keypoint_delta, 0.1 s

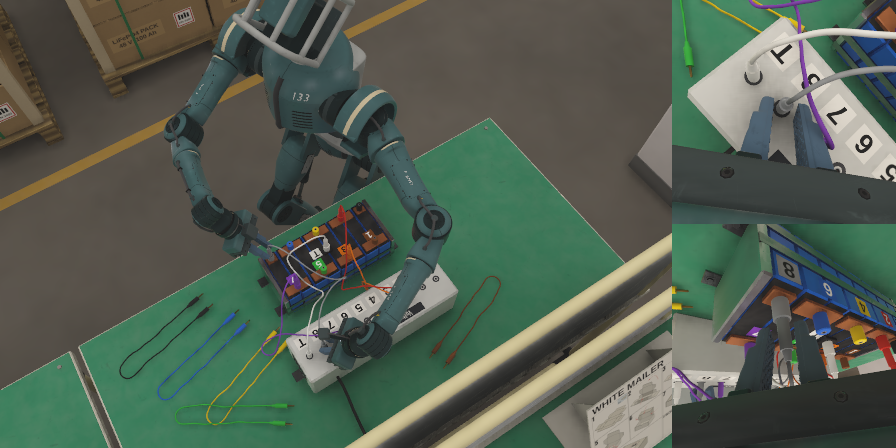R -247 1467 698, 56 82 -12, 20 1 98, 20. L -84 1475 444, -53 82 21, 36 0 93, 20. Base. Camera 1617, -4 88 47, 100 4 0

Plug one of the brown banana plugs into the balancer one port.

R482476506499499501500499501 L517475492505503499503502500 B500500500
